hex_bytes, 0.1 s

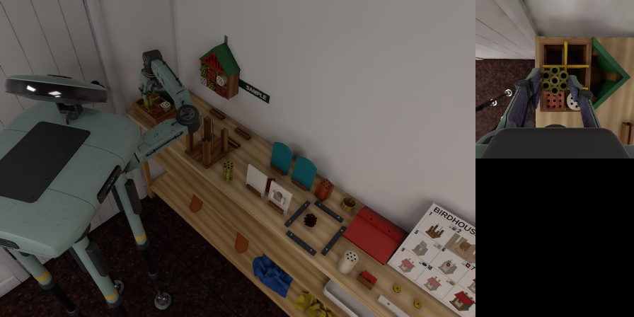R -403 1010 1382, -26 93 24, 67 0 74, 46. Base. Camera 1187, 4 73 68, 100 -6 0

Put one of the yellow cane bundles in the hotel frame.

7E57F3854800800800B18800800800
